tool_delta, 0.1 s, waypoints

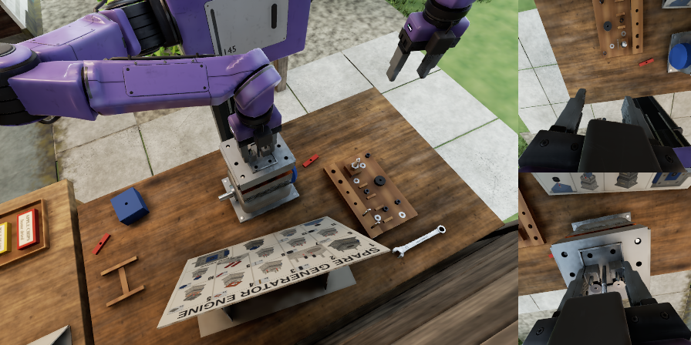R -23 498 315, 0 100 0, -91 0 -42, 55. L 318 414 462, 0 100 0, -100 0 -9, 60. Base. Camera 1539, -3 89 46, 100 4 0

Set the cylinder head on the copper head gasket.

R499500507500500500490 L499500500500500499500 B500500500
